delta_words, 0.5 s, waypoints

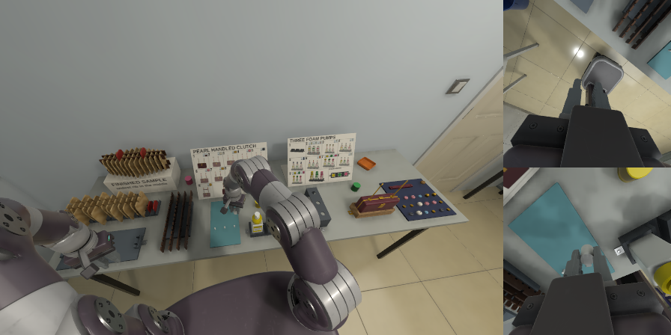R -81 820 484, -1 100 1, 97 1 -25, 23. L -438 616 184, 1 100 0, 85 0 53, 22. Base. Camera 915, 0 73 69, 100 0 0

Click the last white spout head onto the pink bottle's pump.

R right 169 up 116 near 18 tipnear 1 ccw 13 tipright 1 close 23 L right 1 tipaway 0 B500500500
